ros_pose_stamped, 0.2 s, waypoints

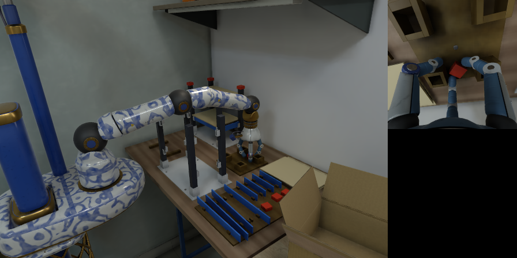R 699 -112 19, 0 -1 -100, 67 75 -1, 43, tips 0 -30 147, 26 14 146, -25 15 146. Base. Camera -74 -931 649, 47 79 -40, 84 -53 -7
pose: {position: {x: 0.6987, y: -0.1116, z: 0.0186}, orientation: {x: -0.356, y: -0.934, z: 0.003, w: 0.000}}
gripper: {position: 0.0428}
thumb: {thumb_x: 0.0000, thumb_y: -0.0297, thumb_z: 0.1467}
index: {index_x: 0.0258, index_y: 0.0139, index_z: 0.1463}
middle: {middle_x: -0.0252, middle_y: 0.0147, middle_z: 0.1465}
base: {forward: 0.0000, left: 0.0000, turn_left: 0.000}

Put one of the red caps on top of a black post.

pose: {position: {x: 0.6985, y: -0.1116, z: 0.0159}, orientation: {x: -0.351, y: -0.936, z: -0.001, w: 0.001}}
gripper: {position: 0.0432}
thumb: {thumb_x: 0.0000, thumb_y: -0.0294, thumb_z: 0.1467}
index: {index_x: 0.0257, index_y: 0.0147, index_z: 0.1464}
middle: {middle_x: -0.0260, middle_y: 0.0148, middle_z: 0.1464}
